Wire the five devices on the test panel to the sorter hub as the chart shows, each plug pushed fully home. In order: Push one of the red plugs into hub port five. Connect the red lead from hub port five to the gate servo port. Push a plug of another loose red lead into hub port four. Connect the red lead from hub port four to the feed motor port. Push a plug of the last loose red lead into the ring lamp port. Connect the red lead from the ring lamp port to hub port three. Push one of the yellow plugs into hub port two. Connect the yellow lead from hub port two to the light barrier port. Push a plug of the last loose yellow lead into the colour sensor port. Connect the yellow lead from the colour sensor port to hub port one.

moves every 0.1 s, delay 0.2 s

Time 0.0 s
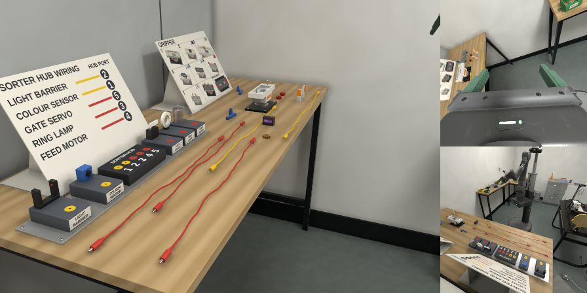C523 R663532522515561578584533457110e714452425

hold
B502503500
B508511500
B515522500
B523533500
B529541500
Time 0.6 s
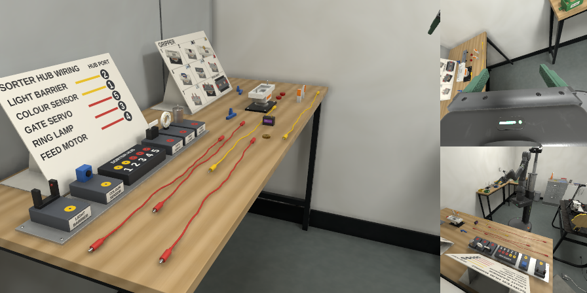C523 R660532522515561578584533458110e712452426

B533547500
B535551500
B536552500
B536550500
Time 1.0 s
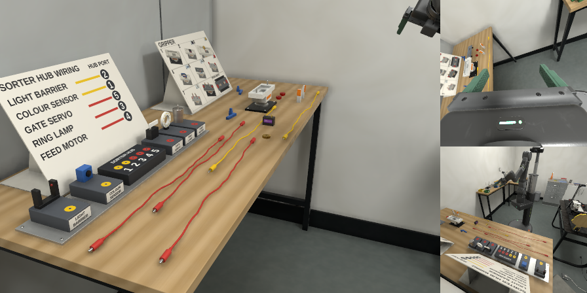C523 R638532524515561578584533458110e692452427

B533546501
B528541501
B522532500
B515522499
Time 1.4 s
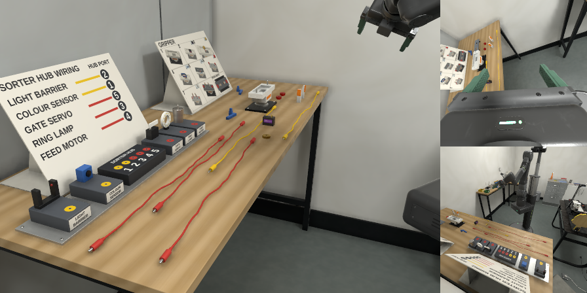C523 R612533525515561578585532458110e666452429

B508511500
hold
hold
hold
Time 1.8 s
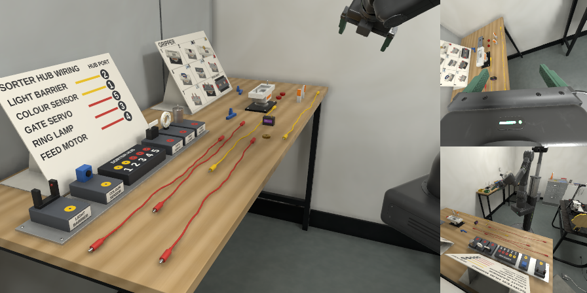C523 R602532526516561578585532458110e653452429

hold
R495502496500503500460
R489505491499507501460
R480510484498513501460
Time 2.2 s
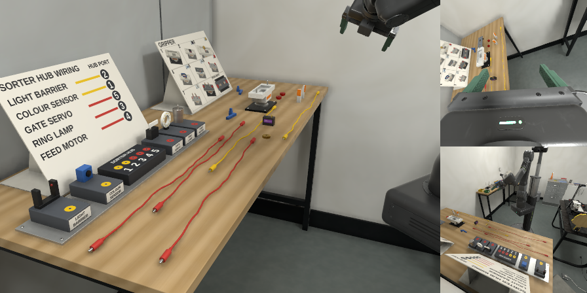C523 R602532525516561578584533457110e653452429

R472514478497518502500
R463517471497522502460
R458520465496526503460
R456521462496528503471
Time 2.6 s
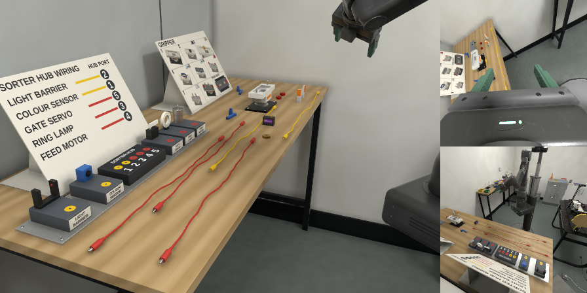C523 R593537518530564571573533440076e644451437

R455521461495529503500
R455522461495529503500
R454522461495529503500
R454521461496529503500
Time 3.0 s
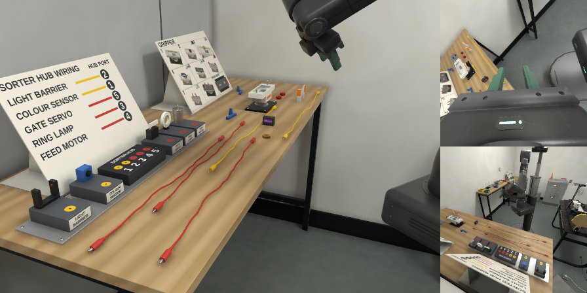C523 R574546502552569551541532415040e617453444

R454521460496529504500
R454521460495528504500
R453521460495528504500
R452521460495529503500
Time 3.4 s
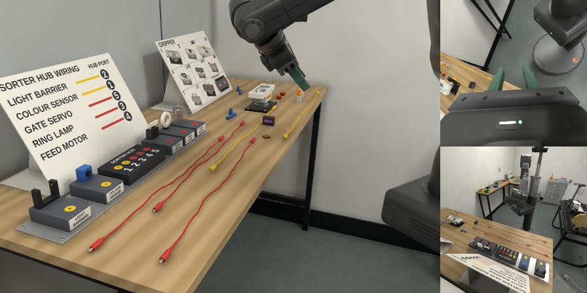C523 R554555485564573522501528404040e592461446

R451521460495529503500
R451520461496529504500
R451520461496529504500
R450520461495529504500
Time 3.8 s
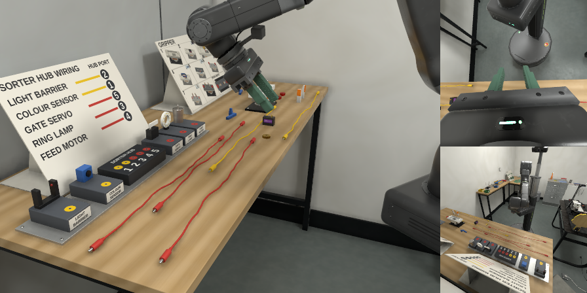C523 R532564468564576491462522410040e574473448

R449520461495529504500
R448519461496530504500
R448519461496530504500
R448519462496529504500
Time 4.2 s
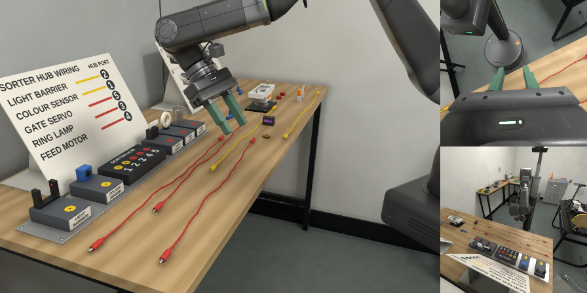C523 R511573452551578463428515432040e562483449

R447519462496529505500
R446519463496530505500
R446518464495530504500
R446518464495529504500
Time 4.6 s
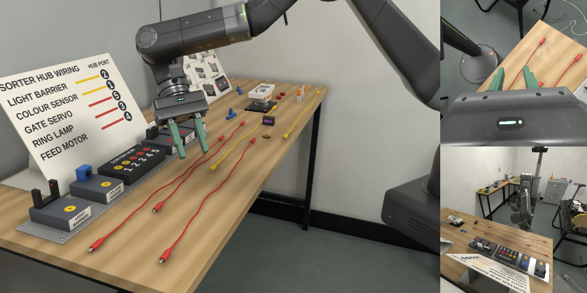C523 R488581436527577443406509467040e554492448

R446519465496529505500
R448519466497529505500
R451520470497527504500
R459521476497522503500
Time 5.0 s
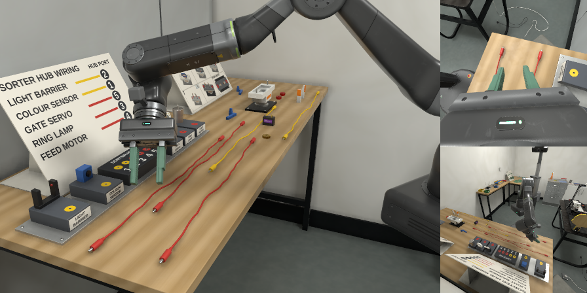C523 R465590421498574433400503507040e548500445

R469521483497517503500
R481516490499511503500
R491512496500506502500
R497506500500503501500
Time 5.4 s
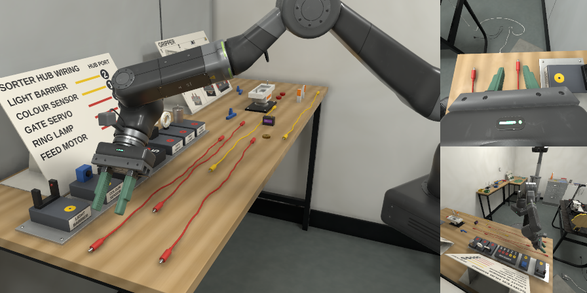C523 R449599411477571434406502535040e544507439

hold
hold
hold
hold
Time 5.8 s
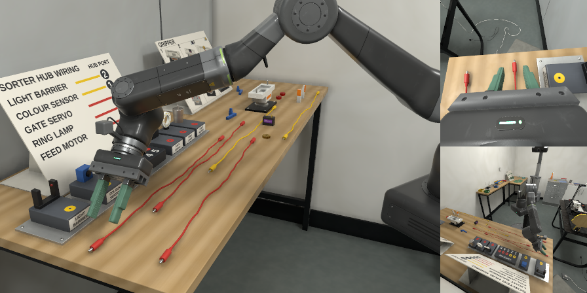C523 R448602410474571435408501538040e543509439

hold
R502498500
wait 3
R500503496500500501490
R498507493500501501500
R497513489
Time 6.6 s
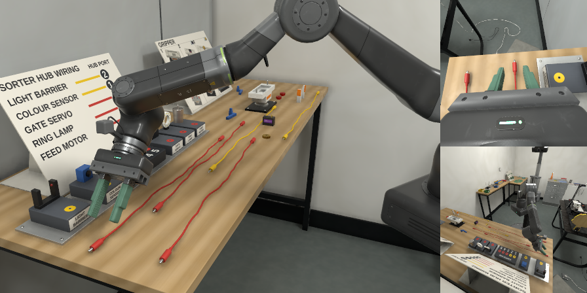C523 R448601410473571435408501538040e543509439

R495517487500501500500
R496517489500501500500
R498514494
R500509498
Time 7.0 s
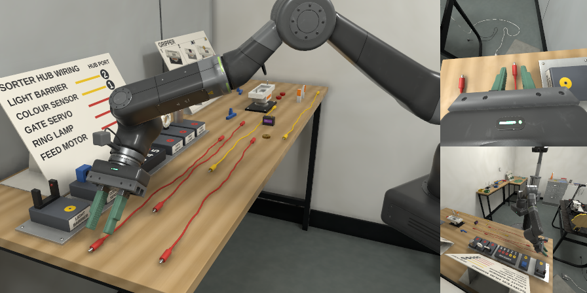C523 R446607406472571435408500539030e541513436

R501506499
hold
hold
hold
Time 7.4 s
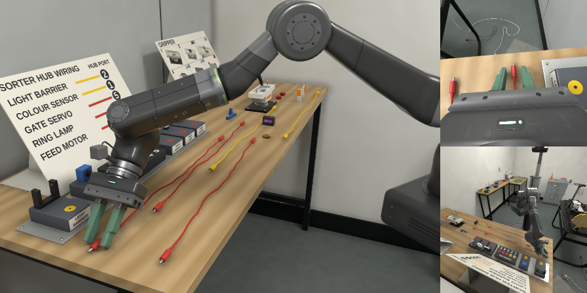C523 R445612405472571435408500540030e539516435

R501499500500501500470
hold
hold
hold
hold
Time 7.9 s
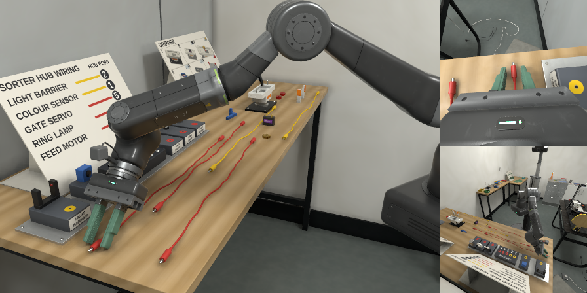C523 R445612405472571435409500541030e539516435

hold
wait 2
R502493500
R502486501500499501500
R501479506502498504500
